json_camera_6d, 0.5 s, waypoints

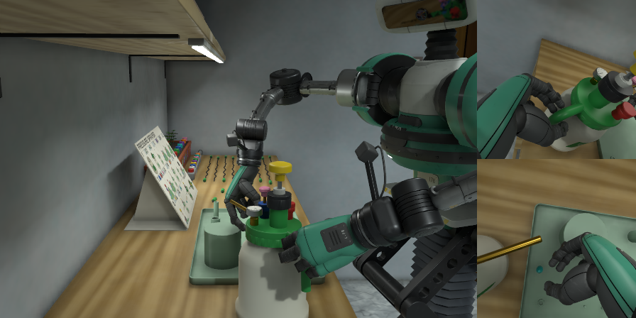R 36 150 1008, 47 84 -26, -77 54 35, 23, tips 15 28 125, 23 66 125, 6 66 125, -10 40 66, -21 39 59. L 109 152 737, -14 39 91, 94 -22 24, 21, tips 15 -29 124, 24 -65 126, 6 -65 126, -10 -41 66, -22 -39 60. Base. Camera 474, 1 -98 -20
{"right": {"position": [0.036, 0.150, 1.008], "rotation": [-0.434, -0.037, -0.900, -0.768, 0.537, 0.349], "gripper": 0.023, "thumb": [0.015, 0.028, 0.125], "index": [0.023, 0.066, 0.125], "middle": [0.006, 0.066, 0.125], "ring": [-0.010, 0.040, 0.066], "little": [-0.021, 0.039, 0.059]}, "left": {"position": [0.109, 0.152, 0.737], "rotation": [-0.297, -0.891, 0.342, 0.945, -0.223, 0.239], "gripper": 0.021, "thumb": [0.015, -0.029, 0.124], "index": [0.024, -0.065, 0.126], "middle": [0.006, -0.065, 0.126], "ring": [-0.010, -0.041, 0.066], "little": [-0.022, -0.039, 0.060]}, "base": [0.000, 0.000, 0.000]}

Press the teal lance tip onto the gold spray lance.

{"right": {"position": [0.050, 0.177, 1.005], "rotation": [-0.226, 0.060, -0.972, -0.937, 0.259, 0.234], "gripper": 0.022, "thumb": [0.015, 0.028, 0.125], "index": [0.023, 0.065, 0.125], "middle": [0.006, 0.065, 0.126], "ring": [-0.010, 0.040, 0.065], "little": [-0.021, 0.039, 0.058]}, "left": {"position": [0.109, 0.152, 0.737], "rotation": [-0.297, -0.891, 0.343, 0.945, -0.223, 0.239], "gripper": 0.021, "thumb": [0.015, -0.028, 0.124], "index": [0.024, -0.065, 0.126], "middle": [0.006, -0.065, 0.126], "ring": [-0.010, -0.041, 0.066], "little": [-0.021, -0.039, 0.059]}, "base": [0.000, 0.000, 0.000]}
